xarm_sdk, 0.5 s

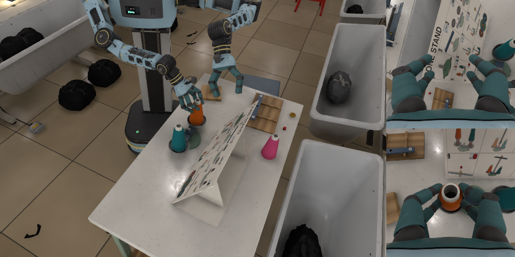R 500 273 138, 29 61 -74, 90 -44 0, 26, tips 18 -21 131, 19 21 131, -19 26 131, -19 -26 131. L 602 381 311, 66 17 -73, -18 -91 -38, 66, tips 19 41 131, 19 -41 131, -19 -41 131, -19 41 131. Base. Camera 1357 250 942, -67 1 -74, -2 100 3
right.set_servo_cartesian([500.4, 273.5, 138.2, -180.0, -42.3, 64.2])
right.set_gripper_position(197)
right.move_thumb(18.0, -21.0, 130.6)
right.move_index(18.6, 21.1, 130.6)
right.move_middle(-18.6, 25.8, 131.1)
right.move_ring(-18.6, -25.6, 131.1)
left.set_servo_cartesian([601.6, 380.8, 310.5, -152.5, -34.3, -27.9])
left.set_gripper_position(499)
left.move_thumb(18.9, 40.8, 131.4)
left.move_index(18.6, -41.0, 131.0)
left.move_middle(-18.6, -41.2, 131.1)
left.move_ring(-18.6, 41.2, 131.4)
base.move(0.0, 0.0, 0.0)

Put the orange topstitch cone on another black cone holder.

right.set_servo_cartesian([500.7, 272.9, 137.2, -179.9, -42.3, 64.1])
right.set_gripper_position(407)
right.move_thumb(18.1, -39.1, 130.8)
right.move_index(18.6, 38.2, 130.7)
right.move_middle(-18.6, 41.8, 131.1)
right.move_ring(-18.6, -41.8, 131.3)
left.set_servo_cartesian([601.6, 380.7, 310.5, -152.5, -34.3, -27.9])
left.set_gripper_position(501)
left.move_thumb(18.9, 40.7, 131.4)
left.move_index(18.6, -41.3, 131.0)
left.move_middle(-18.6, -40.9, 131.1)
left.move_ring(-18.6, 41.7, 131.4)
base.move(-0.1, 0.2, 0.0)
